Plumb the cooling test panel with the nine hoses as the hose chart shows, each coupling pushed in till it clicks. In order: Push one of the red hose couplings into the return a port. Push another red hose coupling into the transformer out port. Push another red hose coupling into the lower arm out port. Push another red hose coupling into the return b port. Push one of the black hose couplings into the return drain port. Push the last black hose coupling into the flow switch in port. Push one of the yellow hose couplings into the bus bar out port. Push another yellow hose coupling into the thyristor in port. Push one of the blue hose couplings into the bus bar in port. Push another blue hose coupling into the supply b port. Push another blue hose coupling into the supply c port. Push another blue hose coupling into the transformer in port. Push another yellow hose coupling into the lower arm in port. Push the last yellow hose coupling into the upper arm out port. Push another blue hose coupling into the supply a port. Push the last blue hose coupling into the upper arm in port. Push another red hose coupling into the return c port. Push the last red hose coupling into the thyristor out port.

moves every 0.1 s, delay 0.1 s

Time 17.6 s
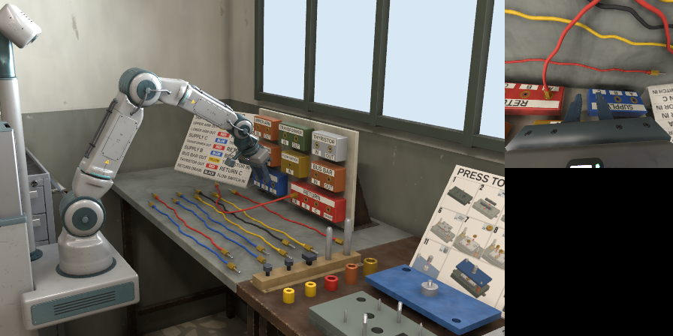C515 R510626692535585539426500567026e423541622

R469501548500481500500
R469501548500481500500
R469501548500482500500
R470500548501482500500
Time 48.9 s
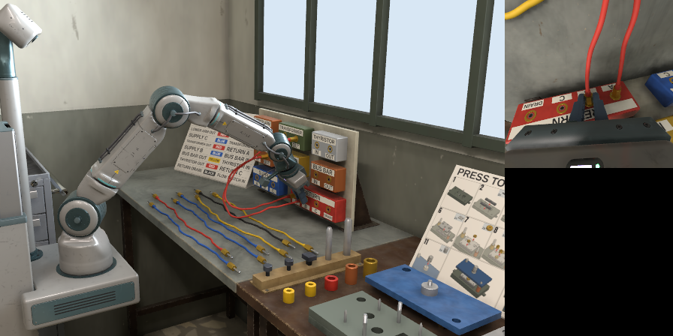C515 R542636665537584539449483584015e444553611

hold
hold
R499499498
R491491493
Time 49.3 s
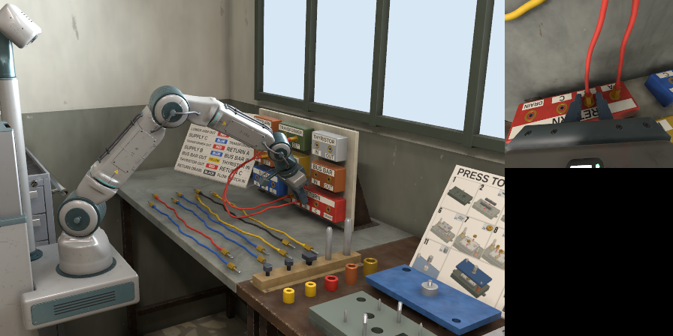C515 R541636665537584539449483584026e444553611

R483482486
R477476481
R474476480
R470478478
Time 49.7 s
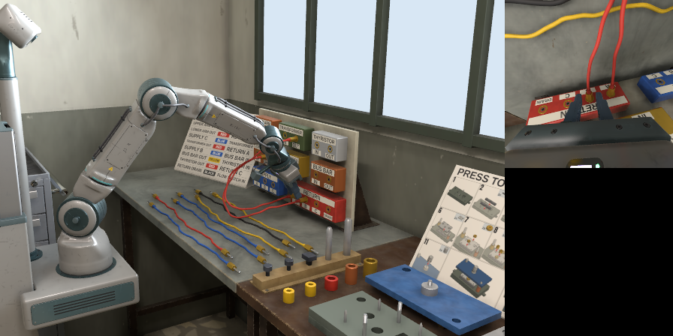C515 R534629659538584539449483585026e437548608

R466479476
R464481472
R465484470500502500500
R476493465499507500500
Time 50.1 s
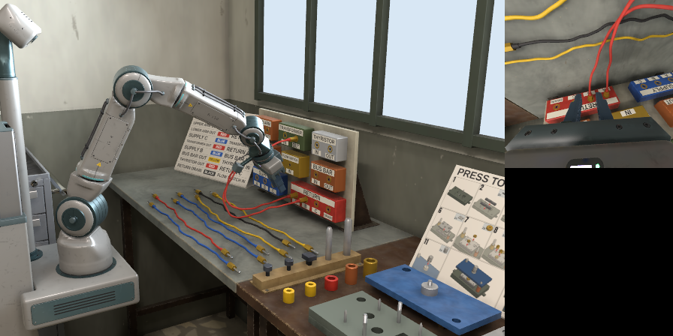C515 R520621648538584539450483585026e422539603

R491503462499513500500
R509515464498517500500
R521521469498519499500
R527524473498519499500
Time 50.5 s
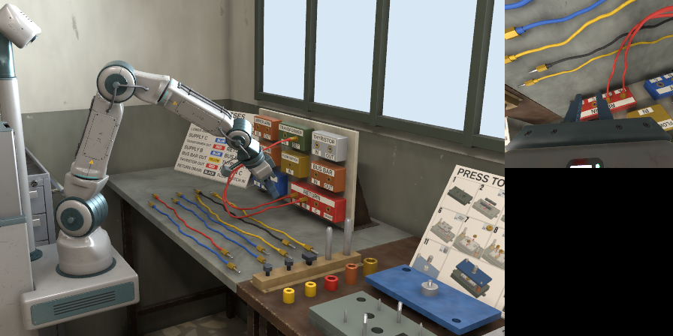C515 R518623633545584530467485593026e413535601

R528524473497519500500
R525523474497519500500
R523521476497519500500
R520517479498520499500
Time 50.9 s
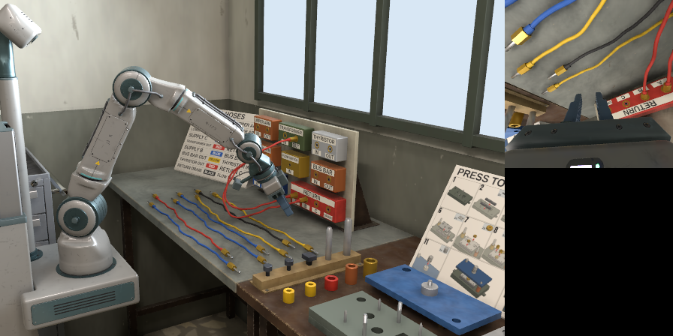C515 R529633623551585514493488599026e422539604

R517514482498520500500
R512510485497520500500
R509507486497519500500
R505502490497519500500
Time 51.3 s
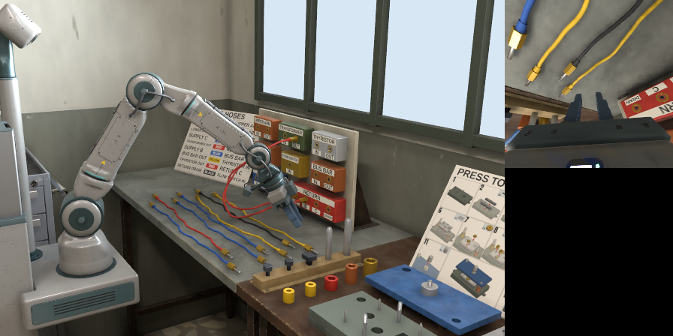C515 R536638615553585497521491597026e429543613

R501499492497519501500
R497495496497520501500
R494493498498520501500
R491490501498519501500e494503522
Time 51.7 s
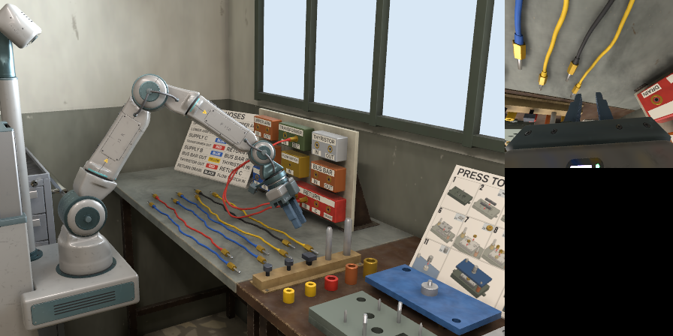C515 R536637613548585480547494588026e430546625

R488488503498519501500
R486487504498520501500
R486489504498520501500
R486495502498519501500
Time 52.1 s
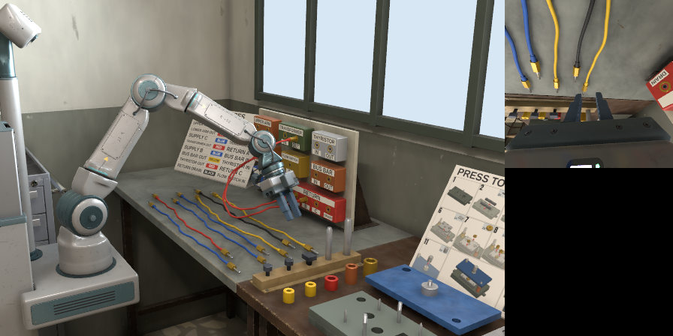C515 R531632614540585465569497572026e427547634

R486502501498518502500
R489517497498512502500
R494528494499505501500
R497523495
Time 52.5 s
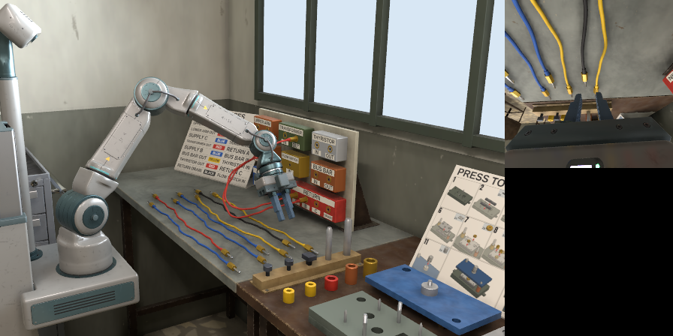C515 R526636614530585456583500556026e427550641

hold
R499500500500500500500
hold
hold
R500500500
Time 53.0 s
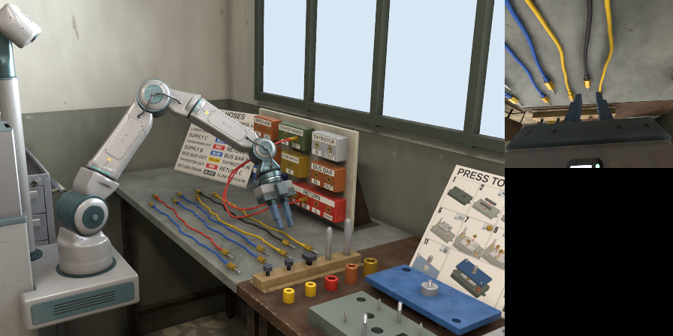C515 R525640613530585456583500556026e429552642

R501506499500501500500
R501516497500502500500
R501522496500503500500
R501521496
R501517498500501500500
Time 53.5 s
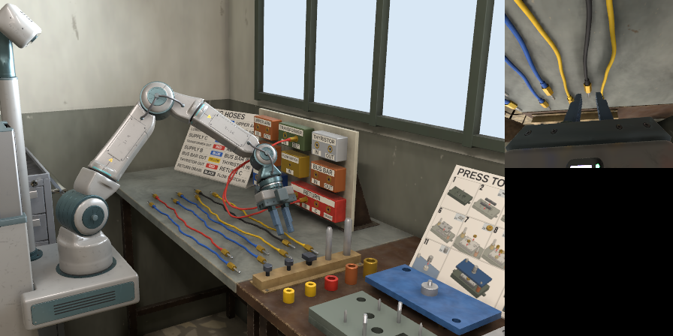C515 R525645612528585455584500553026e431554644

R500515499
R500511500
hold
R500502500500500500474
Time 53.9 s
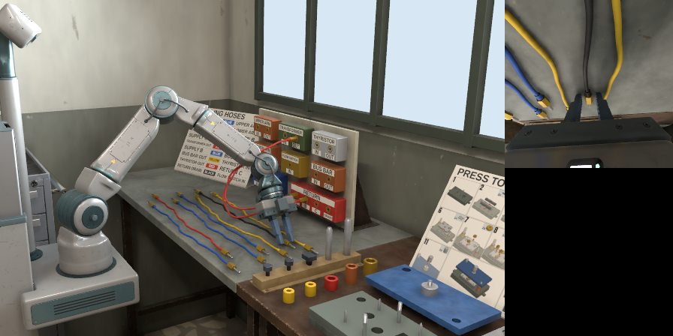C515 R526651611528585455585500553026e434557646

hold
hold
hold
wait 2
R500485500500499501500
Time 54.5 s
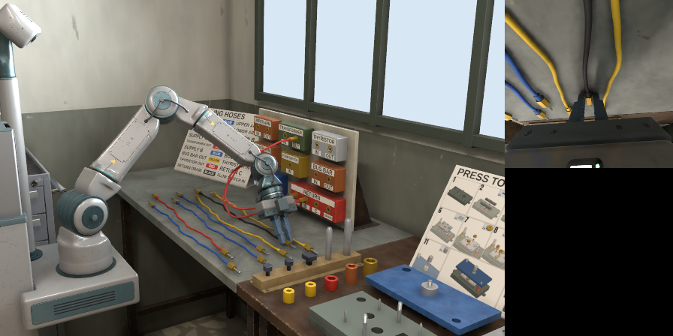C515 R526651611528585455585500553015e434557646

R500470501500496501500
R502467503501489500500
R503477505500484500500
R505485505500481500500
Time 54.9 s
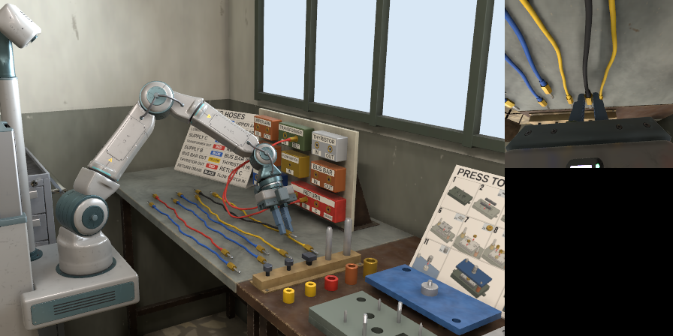C515 R526642612531585457581500559015e430552642

R504488506500480500500
R504490506500480500500
R504492506500480500500
R503493506501480500500
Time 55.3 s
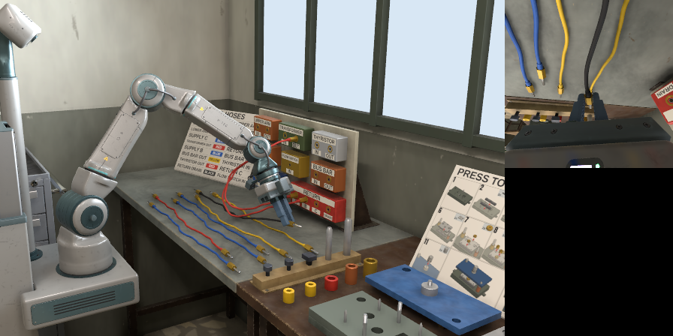C515 R528637614542585467562500579015e425546635

R503493506501480500500
R503493507500480500500
R503494507500480500500
R503494507501480500500
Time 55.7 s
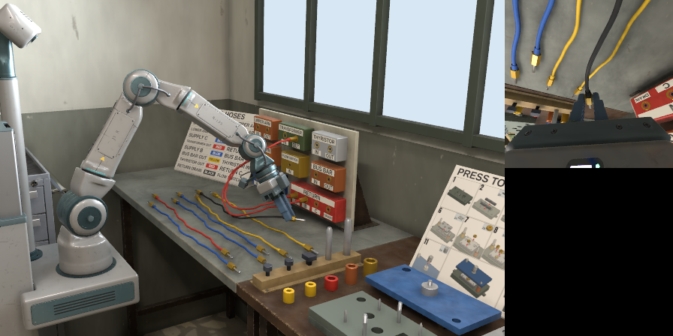C515 R529634617549585480537500593015e423542626

R503494506501480500500
R503495507500480500500
R502495507500481500500
R501497505500487500500
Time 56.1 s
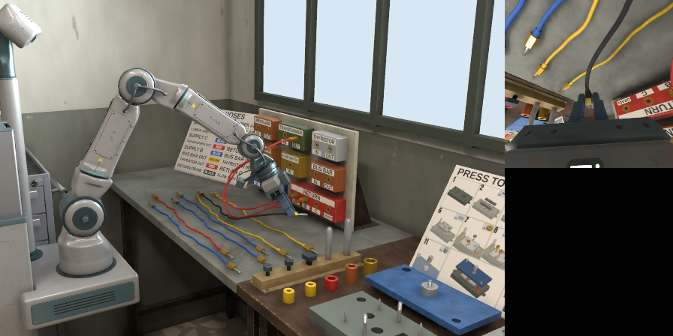C515 R530632620553585495509500600015e422540617

R501498501
hold
hold
R500500500
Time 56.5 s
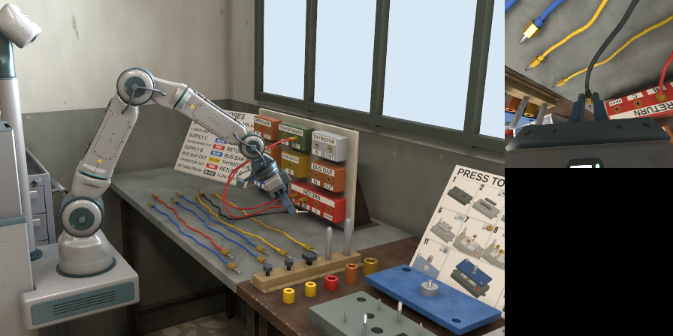C515 R531631621553585501498500600015e423540613

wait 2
R501499503501492500500
R502497506501484500500
R504496507501480500500
R504497509500480500500
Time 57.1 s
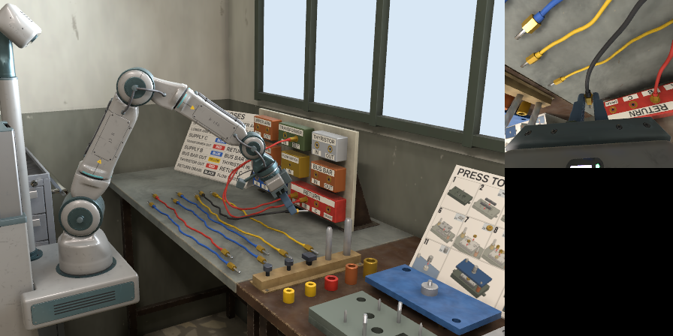C515 R531631622552585507487500599015e423540609

R506499510500480500500
R508500510501480500500
R513506513501483500500
R519511515500487500500
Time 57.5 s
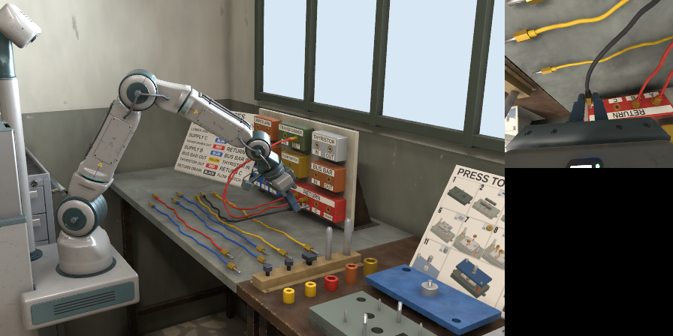C515 R534630626548585522460500591015e427541602

R523517517500492500500
R523518515
R514512509
hold
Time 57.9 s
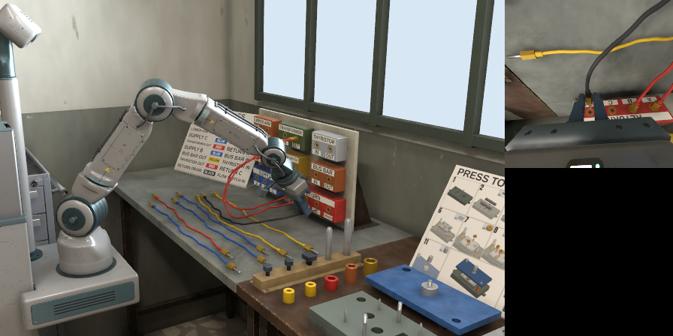C515 R542636632545585528448499585015e438548600

R500499500
hold
hold
hold
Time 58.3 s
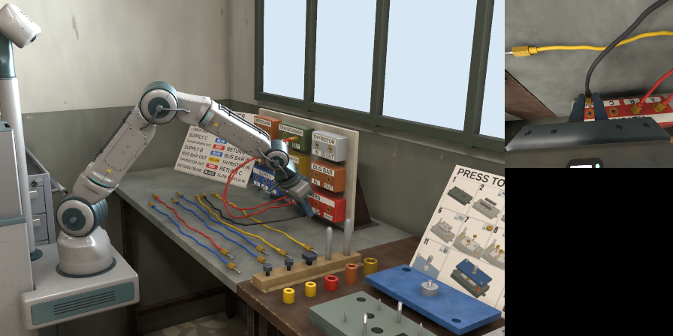C515 R544637633545585528448499586015e440549601

R506498502
R513498505
R516499507
R514499507
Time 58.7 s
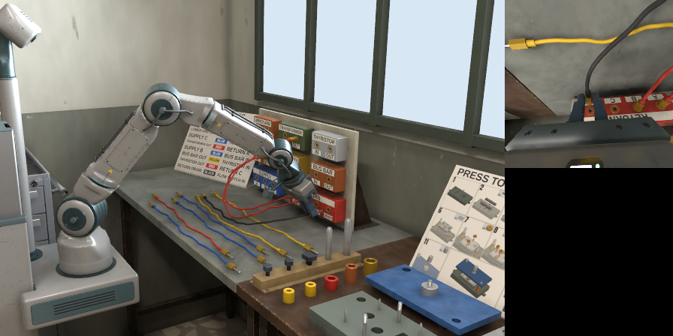C515 R547637634545585528448499586015e441550602

R513499508
R513499508
R514500509
R515500509
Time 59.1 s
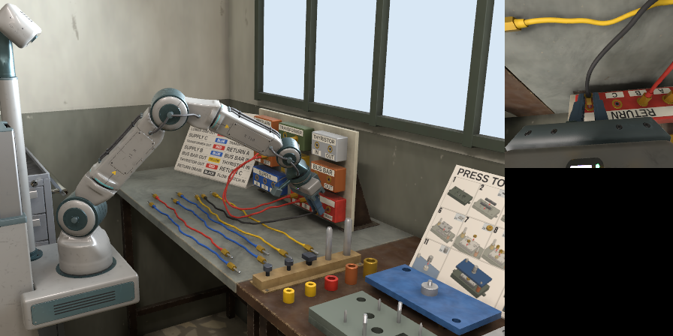C515 R552636638545585528448499586015e446554604

R517500510
R517500510
R513500508
R508500504
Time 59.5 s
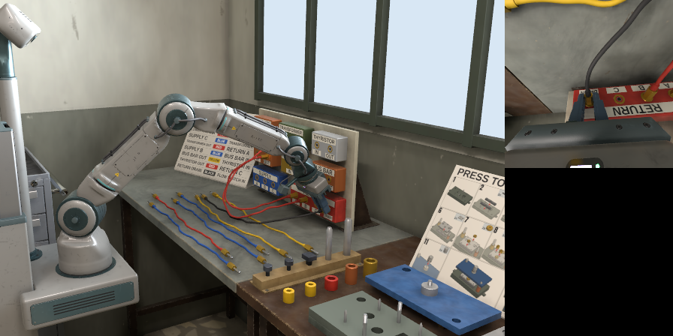C515 R556636640543586527448499585015e450558606

R504500501
R499500499
R498500498
hold
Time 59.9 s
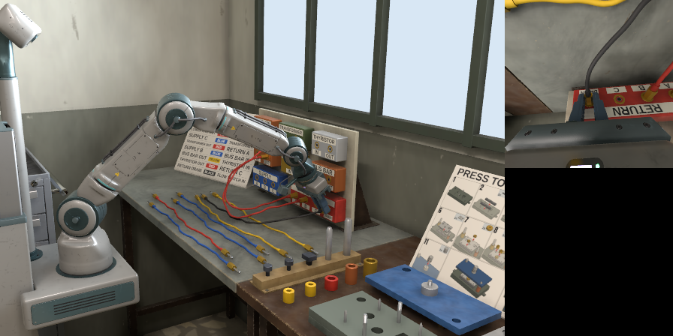C515 R556636640545585527448500586015e449557606

hold
R499500500500500500514
R499500500500500500511
hold
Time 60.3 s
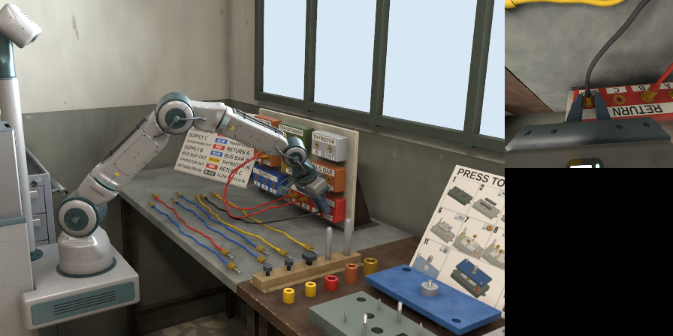C515 R556637640545585527448500586027e449557606

hold
R498498499
R490490494
R480480488
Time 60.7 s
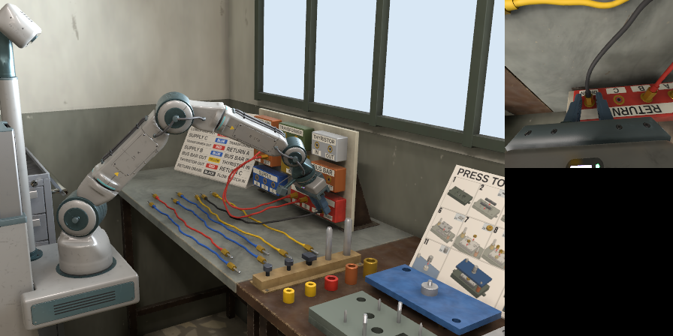C515 R556636640545585528448500586026e448557606

R472474486500498500500
R468473488500496500500
R461473493500492500500
R454471497500487500500
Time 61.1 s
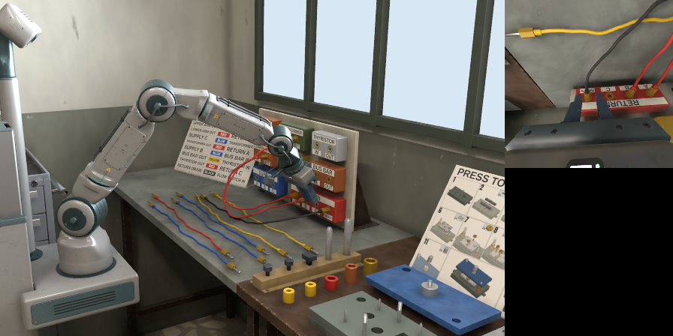C515 R544626634545585529445500584026e438548602

R449471500500484501500
R448472502500482501500
R447473504500481501500
R446473505500481500500
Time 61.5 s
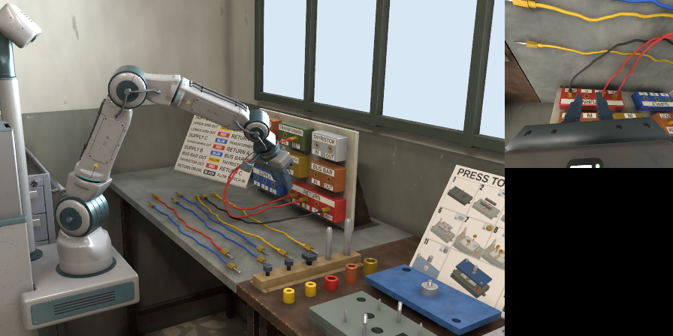C515 R523614634537585538428500569026e421538598

R446473507500482500500
R446474510500482501500
R446477515500483501500
R447480519500484501500
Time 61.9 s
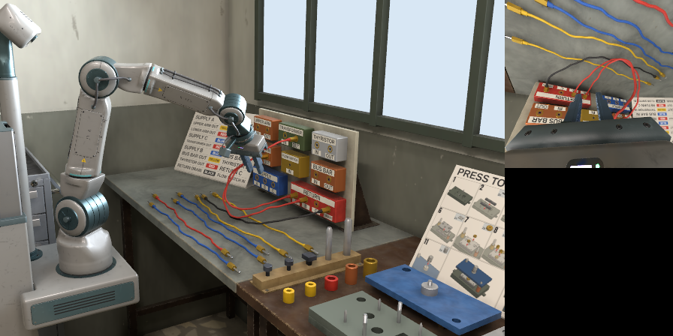C515 R501603638526585546413501549026e403532600

R448484526500486501500
R452489532500487501500
R457496540500489501500
R462501545500490500500
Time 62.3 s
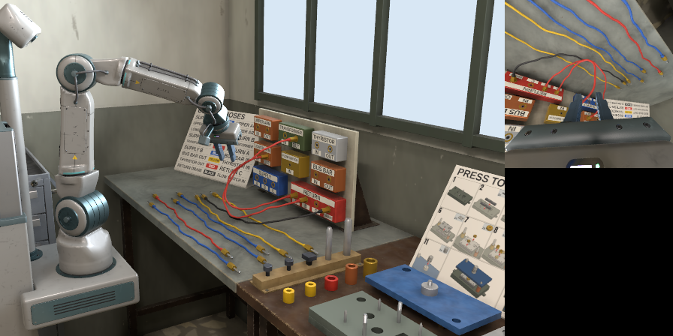C515 R480597649517585550405500531026e386530607

R469509549500489500500
R475514551500487501500
R482520552501484501500
R486523552501483500500
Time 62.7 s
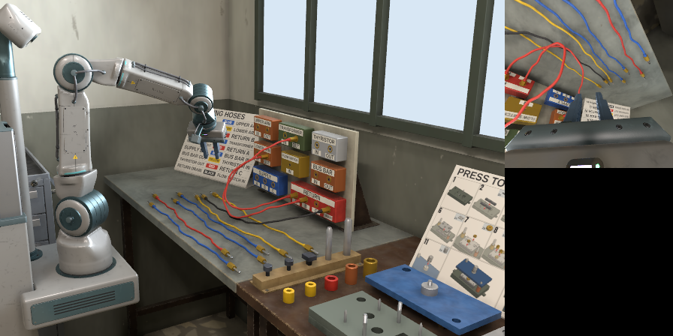C515 R469601667510585552402500518026e382530608

R490526551500482500500
R494528550500482500500
R497530549501481500500e564514500
R498531548501481500500
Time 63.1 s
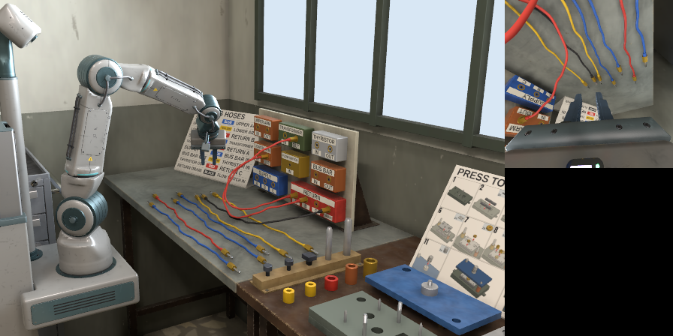C515 R464613691494585552401500489026e400532608

R498531546501482500500
R496532544500484499500
R494533537500487499500
R492533530501491500500
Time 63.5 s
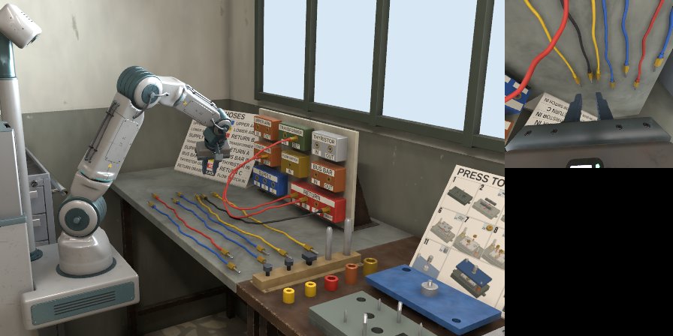C515 R462626709482585549406500465026e425541613

R489534522501495500500
R488532516
R491521508
hold
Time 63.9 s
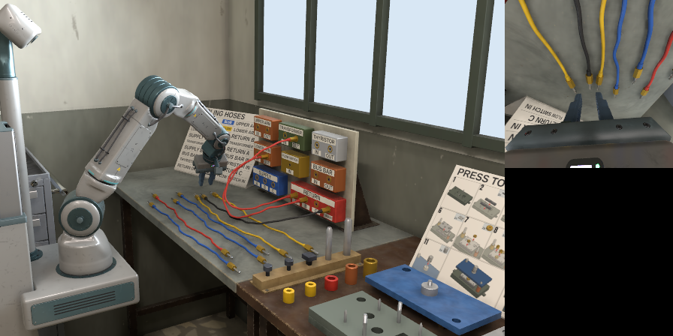C515 R458640718478585548409500459026e435548620

hold
hold
hold
hold
R501511499
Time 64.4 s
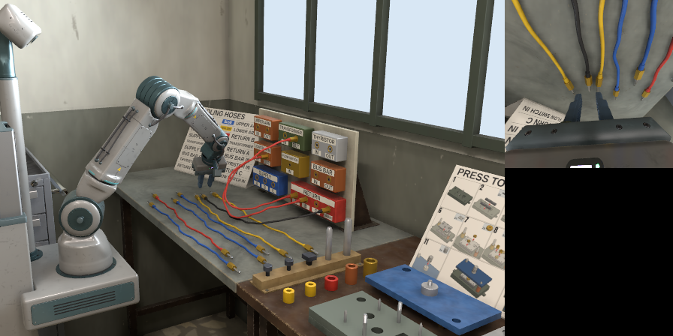C515 R457640718479585549409500459026e435548621

R502521499499499500500
R502524499
R501517500
R502510500
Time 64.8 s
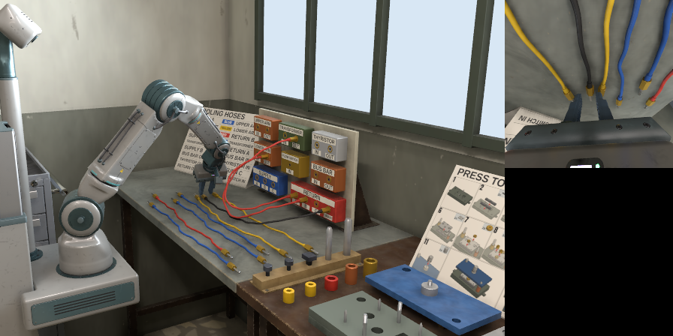C515 R458648718478585548409500458026e439551622

R504505501
R503503501
R501504501
R500505501
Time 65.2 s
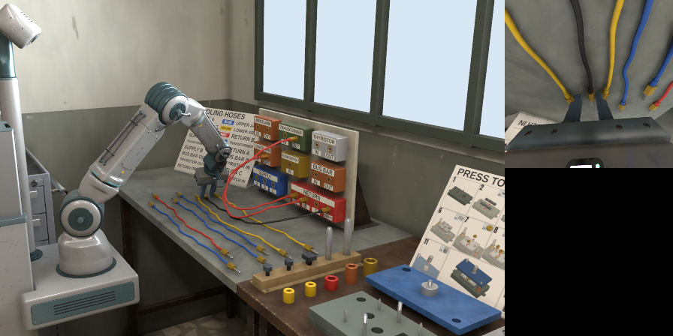C515 R459650718478585548409500458026e441553623

R500505500
R500503500
hold
R500501500500500500474
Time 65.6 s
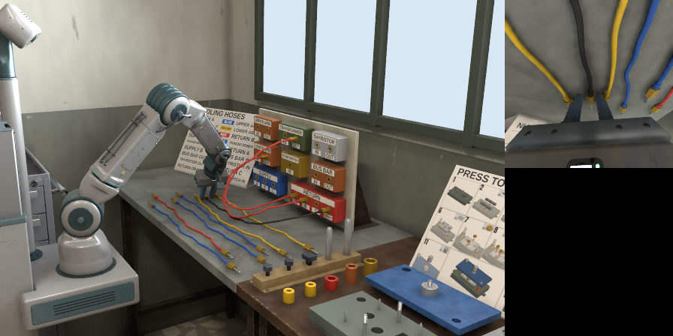C515 R459652718478585548409500458026e441553623

hold
hold
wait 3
R500484500
R502467500500502500500
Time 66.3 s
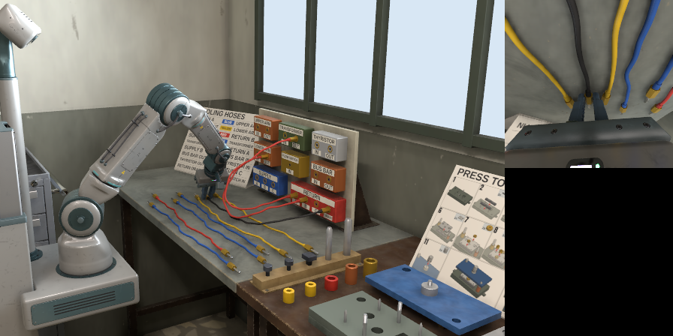C515 R459652718478585548409500458015e441553623

R509456501501506498500
R518458503502511497500
R525462504502515495500
R525467503502517494500
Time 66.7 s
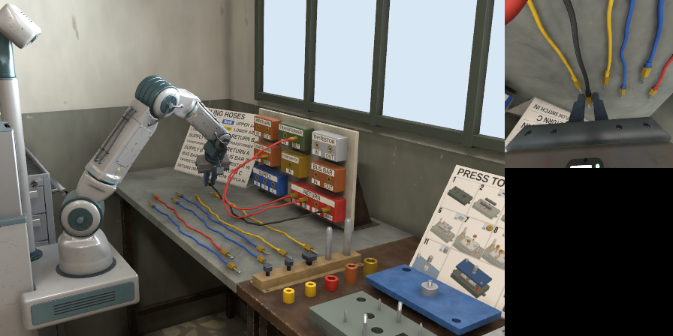C515 R463637719484585550406503466015e434547621

R516480502501511496500
hold
R502500500500501500500
hold
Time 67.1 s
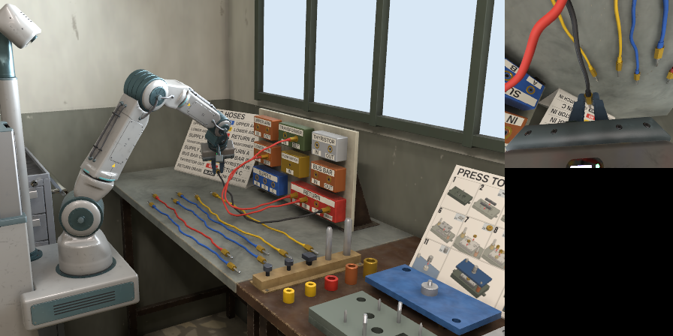C515 R470627720497585553402508481015e428543621

hold
hold
hold
R511488501500507497500
R522476503500515494500
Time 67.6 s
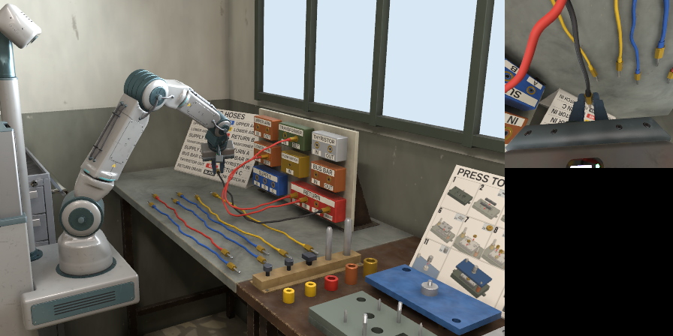C515 R470627720497584553402508482015e427543621

R527468503500518492500
R528470502500518492500
R528471499500519493500
R526472497499519493500
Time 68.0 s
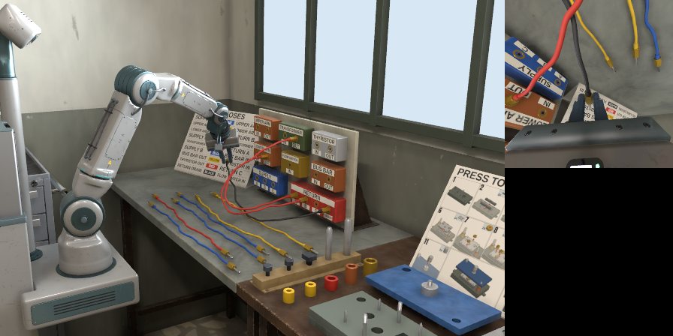C515 R480617721517584552402517504015e420540623

R524475493499519493500
R523478489498518493500
R521481484498518494500
R519484481497519494500
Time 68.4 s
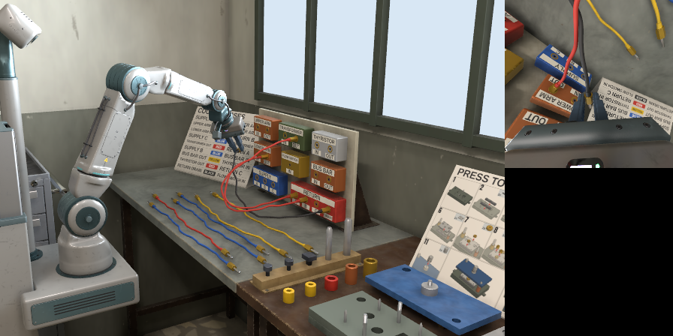C515 R490606718538582544408527529015e413538626

R517487476497519494500
R515491471496519494500
R513497464496518494500
R510501458495518494500
